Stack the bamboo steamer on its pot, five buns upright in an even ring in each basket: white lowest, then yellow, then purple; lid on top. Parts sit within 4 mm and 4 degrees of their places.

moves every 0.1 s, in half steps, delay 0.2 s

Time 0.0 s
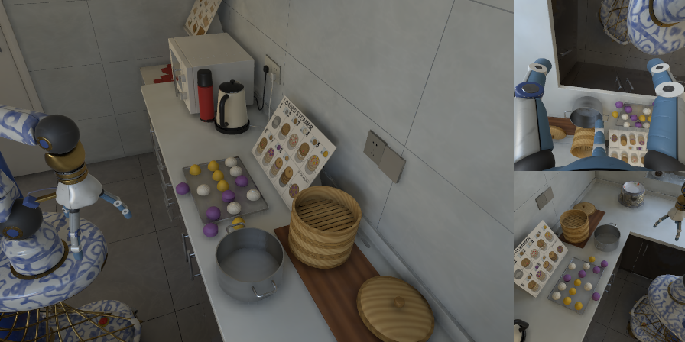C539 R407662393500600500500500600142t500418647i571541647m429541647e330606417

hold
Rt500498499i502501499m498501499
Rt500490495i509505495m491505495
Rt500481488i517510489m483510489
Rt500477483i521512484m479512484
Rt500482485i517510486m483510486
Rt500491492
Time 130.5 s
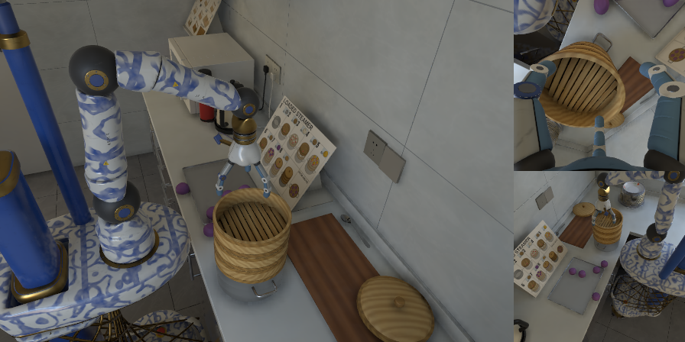C539 R495670444502600500590498543126t500425647i560535647m441534647e423578416

R474512603t500508500i489494500m510494500
R472516605t500508500i490494500m510494500
R474526603501500501500t500509500i490494500m510494500
R475536599t500509500i490494500m510494500e524514558
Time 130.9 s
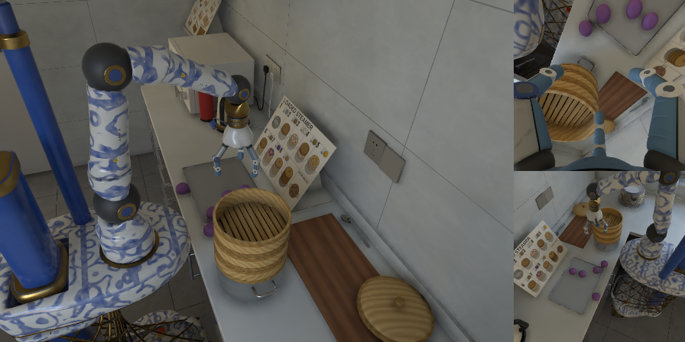C539 R490671464501600500590499543102t500435647i549528647m452528647e427579422

R476550595t500510500i496498500m504498500
R478560585t500510500i496498500m504498500
R481572574t500510500i497498500m503498500
R483584565t500503500i499499500m501499500
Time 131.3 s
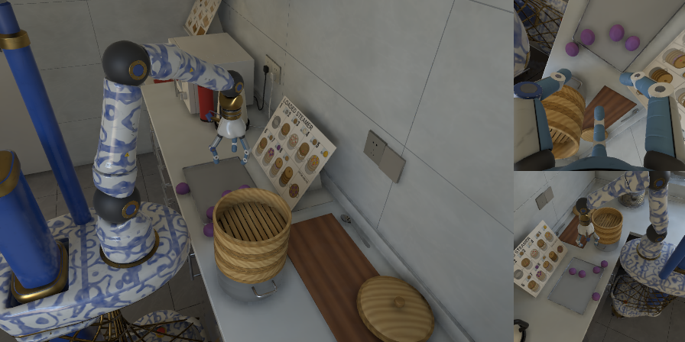C539 R483679488500600499590500543074t500448647i536521647m464521647e433582434

R488594552t500506499i490494498m510494498
R490600541t500503500i499500500m501500500
R494604528t500505500
R497608520
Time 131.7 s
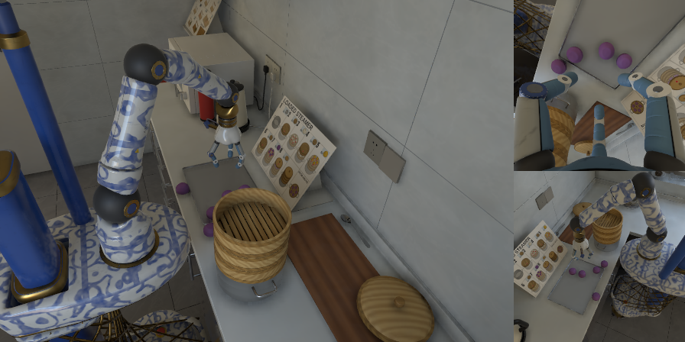C539 R479697502500600499590500543063t500456647i533519646m467519646e439588448

R497608511i502501500m498501500
R500604506
R501586501
R501564499501500501500
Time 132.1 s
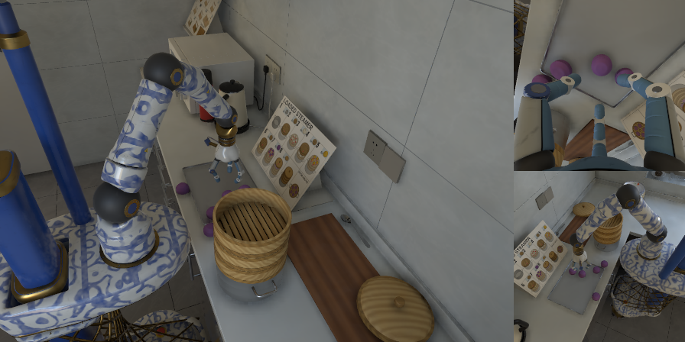C539 R478716507500600500590500543061t500461647i533519647m467519647e445598460

R501534496
hold
hold
hold
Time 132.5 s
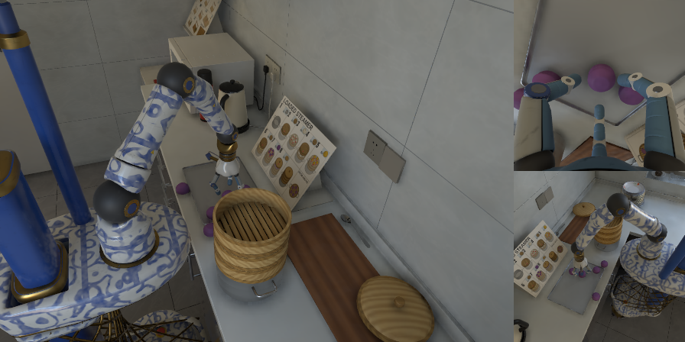C539 R478733507499600500590501543061t500461647i533520646m467519647e450606467

R499520504
R499538507t500503500i498499500m502499500
R499542507t500509500i493496500m507496500
R500534503t500512500i490494500m510494500
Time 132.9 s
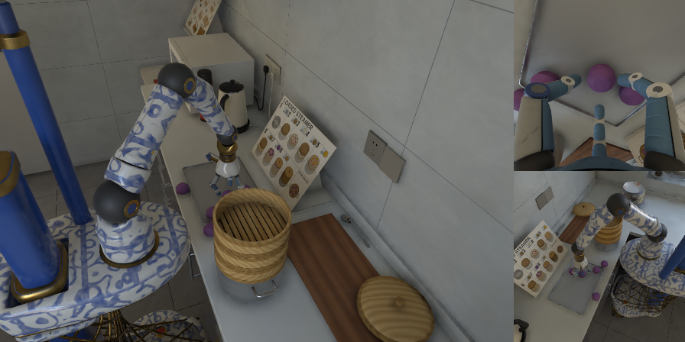C539 R478734507499600500590500543061t500461647i533520646m467519647e450606467

R500518500501498499500t500507500i490494500m510494500
Rt500502499i497498499m503498499
Rt500505497i494496497m506497497
hold
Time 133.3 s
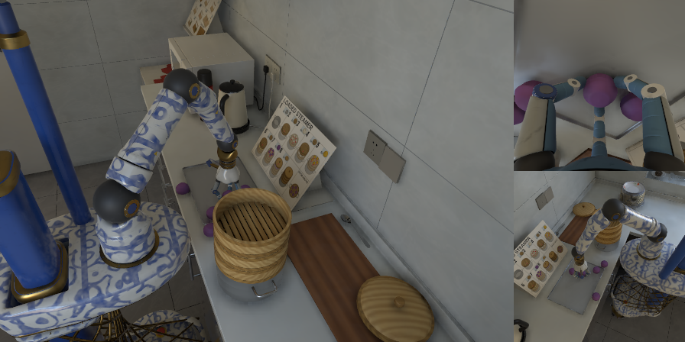C539 R478741508499600500590501543047t500470647i528516647m472516647e452611471

hold
R500500500t500504499i494497498
R500496500
R500476500
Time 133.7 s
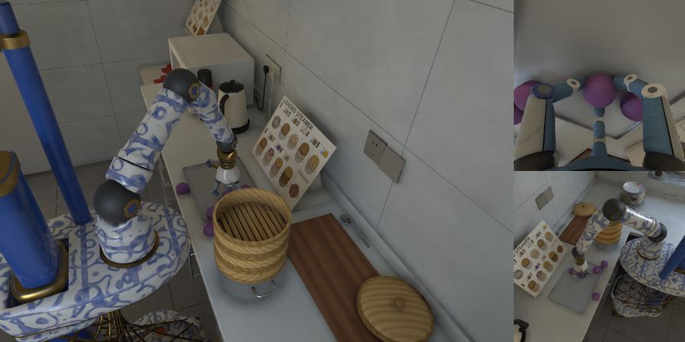C539 R478742508500600500590500544046t500470646i528516646m473516646e452611471

R500450500
R500422497500502497500
R501404496
R501392493501502496500
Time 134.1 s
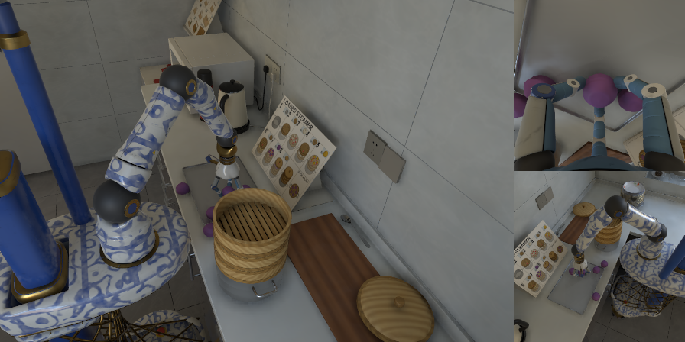C539 R478737508500600501590500544046t500470646i527516646m473516646e450608468

R504392487501502496500
R507392479501502496500
R511396472501502496500
R515400462500500494500
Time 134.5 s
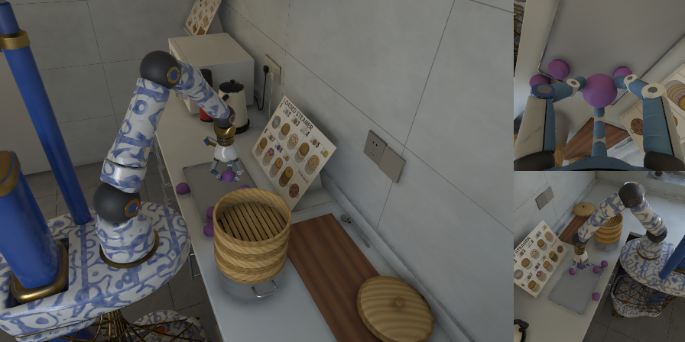C539 R478712506504600502591496542046t500470646i527516646m473516646e443595458

R518406453499500496500
R522412443500502497500
R528420432501502496500
R531430423501502496500
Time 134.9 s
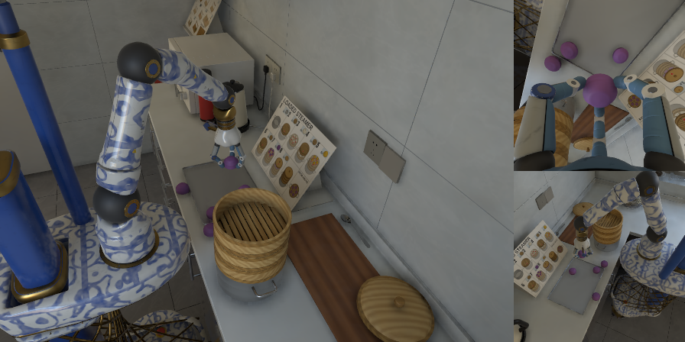C539 R482691498507600504591492542046t500470646i527516646m473516646e435585444

R534438415500502494500
R536450409500502494500
R538460405
R539470404500502497500
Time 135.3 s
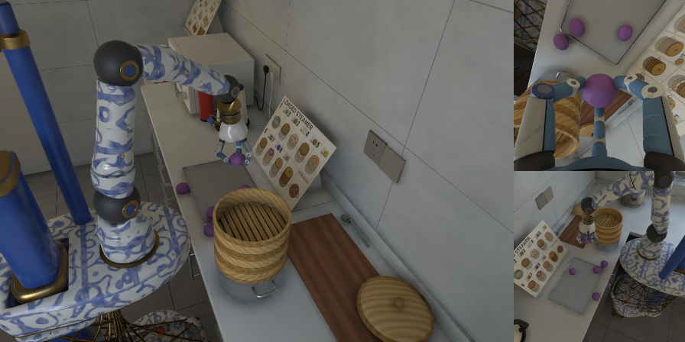C539 R489677481511599505591487540046t500470646i527516646m473516646e429580429

R541476402501502496500
R539480401500502494500
R539482398500502494500
R539488398500502494500
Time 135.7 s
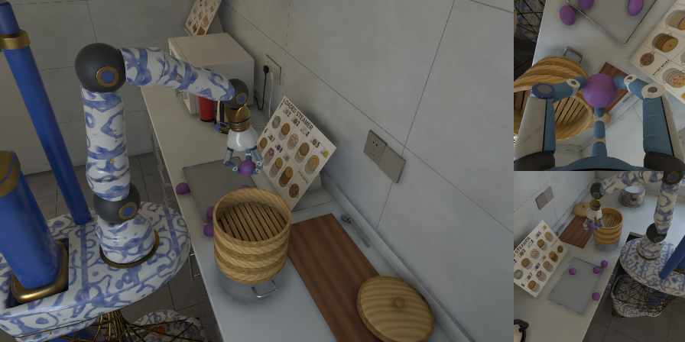C539 R496671464514599507591485539046t500470646i527516646m473516646e424578419

R541494399501502496500
R539504404501502496500
R538516408500502494500
R527530433500502494500
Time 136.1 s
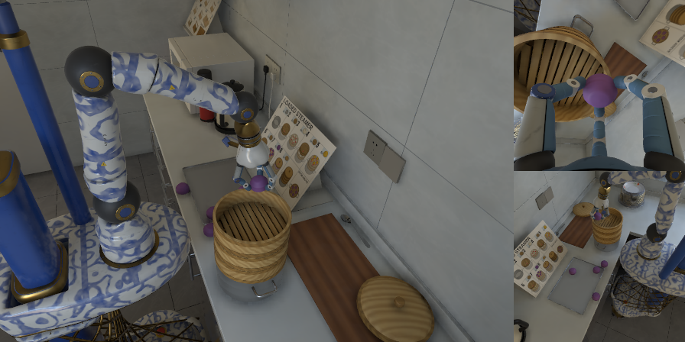C539 R506669440518598509591480537046t500470646i527516646m473516646e421577414

R515538462
R507526484
R501510496
hold
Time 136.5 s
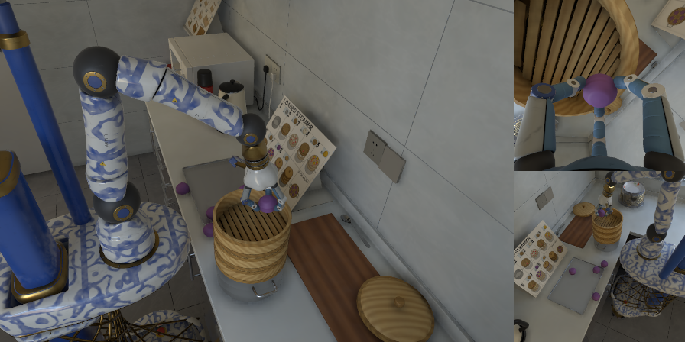C539 R511675427520598509590478537046t500470646i527516646m473516646e425578414

hold
R504516504
R506534506
R507544507
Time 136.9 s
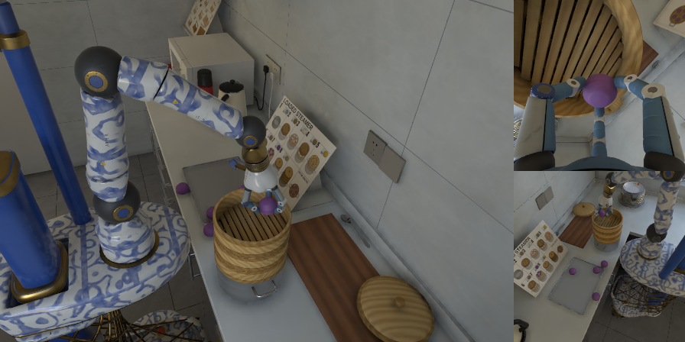C539 R511676427521597509590478537046t500470646i527516646m473516646e426578415

R509542506
R507534504
R504524501t500503499i496497499m504497499
R501514501t500501500i499499500m501499500
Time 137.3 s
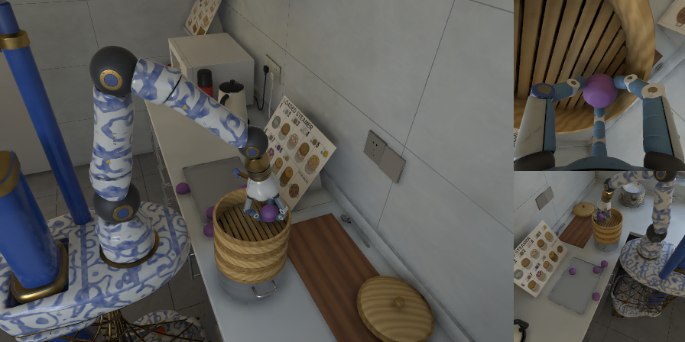C539 R513685428520598508590478537046t500470646i527516646m473516646e431579418

Rt500499500i501500500m499500500
Rt500499500i501501500m499501500
Rt500498500i502501500m499501500
Rt500498500m499501500
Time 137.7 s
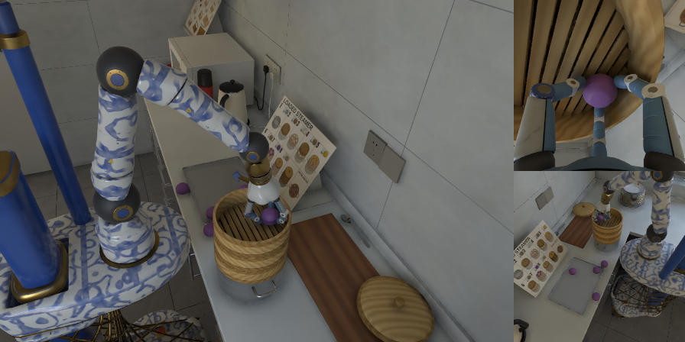C539 R513687429521598508590478537049t500468646i529516646m471516646e434579420

Ri501501500
hold
Rt500499500
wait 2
R494470497
R487440496t500498500i502501500m498501500
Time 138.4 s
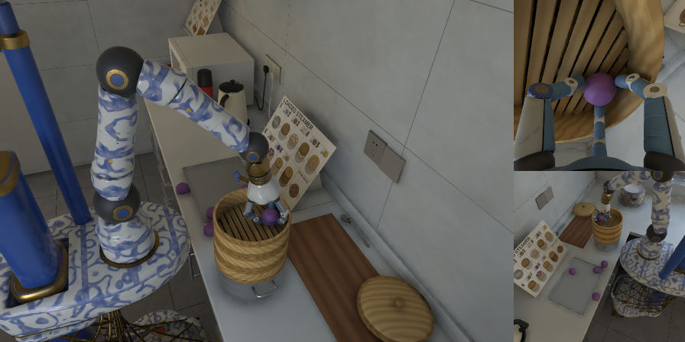C539 R513687429521597508590478537052t500466646i530517647m470517647e434579419

R479416499t500496500i503502500m497502500
R475408509500500503500
R470418535497500506500m498501500
R469442562497500506500
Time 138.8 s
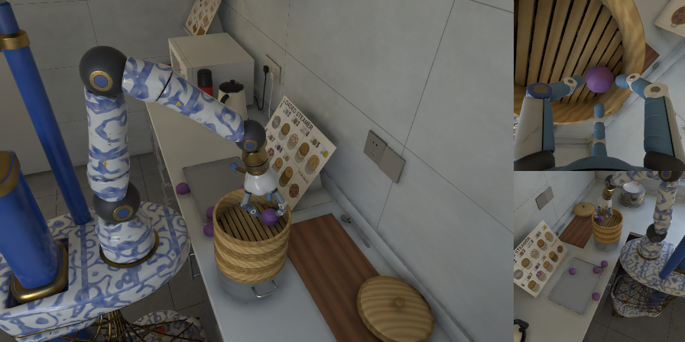C539 R511676428521597509590477536056t500464646i532518647m469518647e425578415

R475484585497500506500t500499500
R481520596499500507500
R486544596499500507500
R488554595499500507500
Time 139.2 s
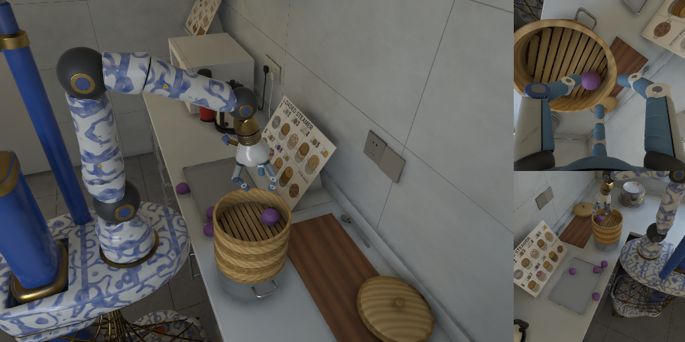C539 R504664440518598507591481537060t500462646i533519647m467519647e419577412

R489558591
R491558589499500504500
R489558591500500506500
R491560592500500506500e539522569
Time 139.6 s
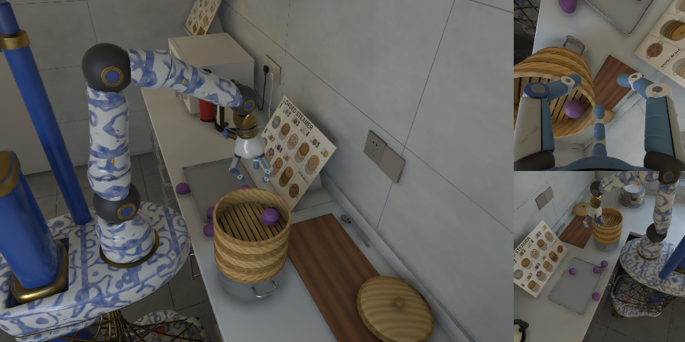C539 R502673457514599505592485537060t500461646i533519647m467519647e428579421

R491562592
R489562591500500503500
R489562588500500506500
R492564585500500506500
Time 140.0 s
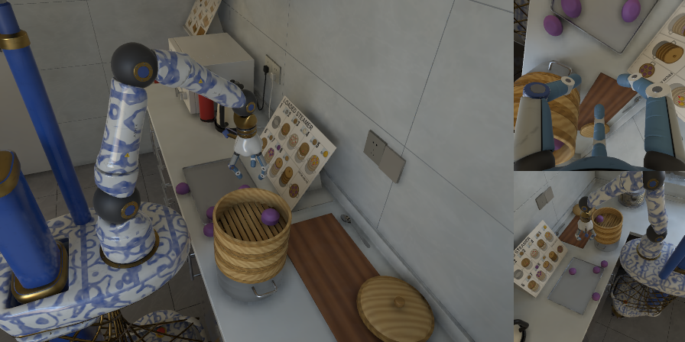C539 R499688479510599503592490537060t500461646i533519647m467519647e437583436

R491570583499500504500
R492574582500500503500
R492578576501498504500
R493582569501498504500
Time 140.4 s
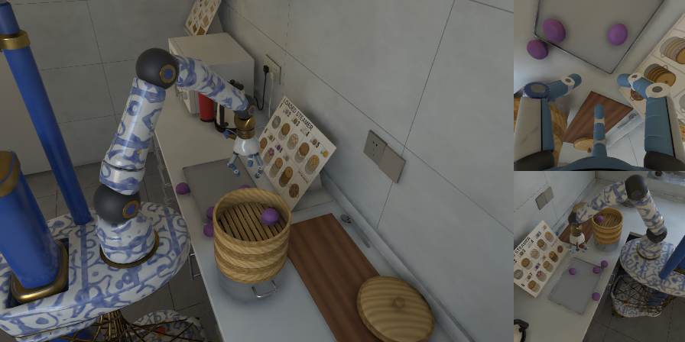C539 R496702497506600501593494536060t500461646i533519647m467519647e444592451

R495586559500500503500
R495588548499500504500
R497578531
R501562516501500501500
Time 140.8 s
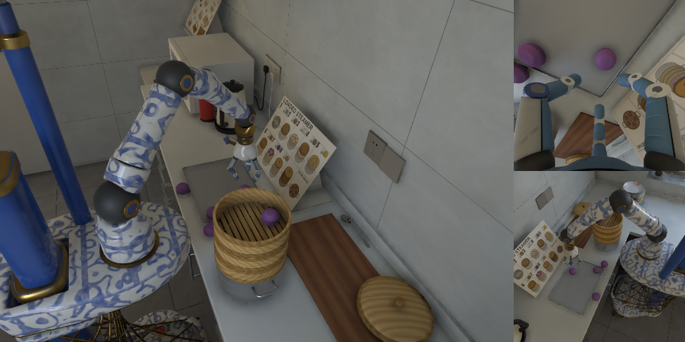C539 R495719512502600500593498537060t500461646i533519647m467519647e450605465

R500532506
R500512500
hold
hold
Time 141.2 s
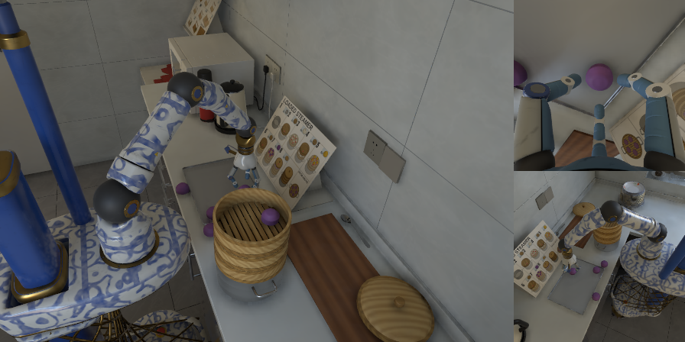C539 R494732517500600499593500537060t500461646i533519647m467519647e454614472

R500520500501500501500
R499542499t500502500i498498500m502499500
R500548500t500508500i493496500m507496500
R500538500t500511500i490494500m510494500
